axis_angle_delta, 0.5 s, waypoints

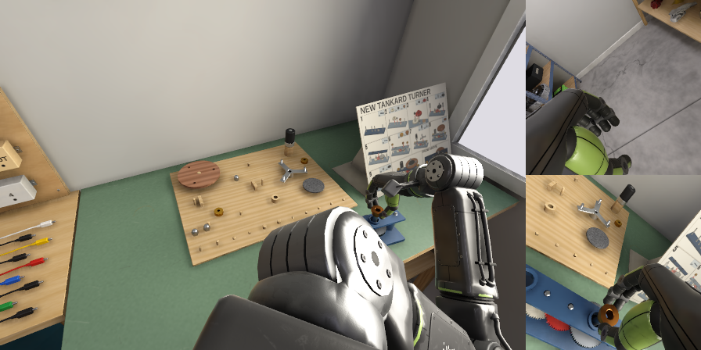R -75 -594 114, -1 0 -100, 58 -81 0, 22, tips 15 28 124, 24 65 126, 6 65 125, -10 43 56, -22 42 51. L 221 533 284, 1 0 -100, -71 -71 -1, 41, tips 15 -19 124, 21 -75 125, 4 -75 125, -13 -75 121, -28 -76 109. Base. Head -70 40. Camera 46 -79 596, 26 -72 -64, -94 -34 0

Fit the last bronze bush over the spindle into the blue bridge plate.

right position: 0.0 0.1 -1.4; gripper: 0.7; thumb: 0.2 1.6 -0.5; index: -0.1 -0.9 -0.2; middle: 0.0 -0.8 -0.3; ring: 0.0 0.0 0.0; little: 0.1 0.0 0.0
left position: 0.0 0.0 0.0; gripper: 4.0; thumb: 0.0 0.0 0.0; index: 0.0 0.0 0.0; ring: 0.0 0.0 0.0; little: 0.0 0.0 0.0
base: 0.0 0.0 0.0
